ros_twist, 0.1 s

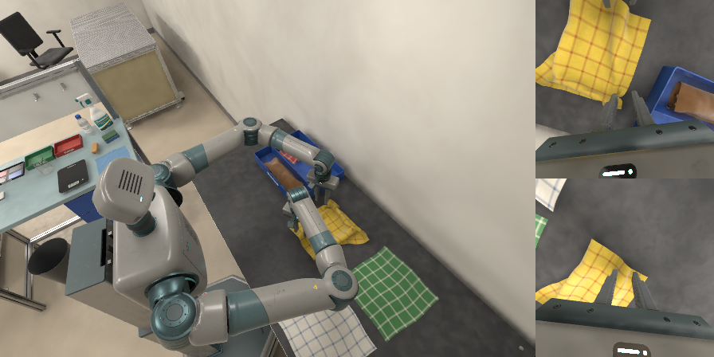R 522 48 69, 0 0 -100, -61 79 0, 34. L 676 154 77, -1 0 -100, -64 77 1, 34. Base. Camera 320 -497 1150, 12 63 -77, 93 -35 -13

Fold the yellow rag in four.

right_twist: {linear: {x: -0.009, y: 0.088, z: -0.032}, angular: {x: -0.02, y: 0.02, z: -0.57}}
right_gripper: {position: 0.034}
left_twist: {linear: {x: 0.062, y: 0.003, z: -0.032}, angular: {x: -0.01, y: 0.06, z: -0.66}}
left_gripper: {position: 0.034}
cmd_vel: {linear: {x: 0.000, y: 0.000}, angular: {z: 0.00}}
